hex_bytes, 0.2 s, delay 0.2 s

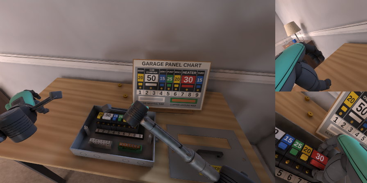R -14 481 339, -6 100 3, 16 -2 99, 38, tips 15 18 124, 24 71 125, 6 71 125, -10 43 56, -22 42 51. L -385 357 324, -20 84 51, 69 49 -53, 48, tips 15 -15 124, 24 -78 125, 6 -78 125, -10 -40 66, -21 -39 60. Base. Camera 556, 0 66 75, 100 0 0

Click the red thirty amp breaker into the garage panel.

8097F97DB800800800C1E80B80C7F37FE7F38007FD7F37FF800800800800800800800800800800800800800800800800800800800800800800800800800800800800800800800
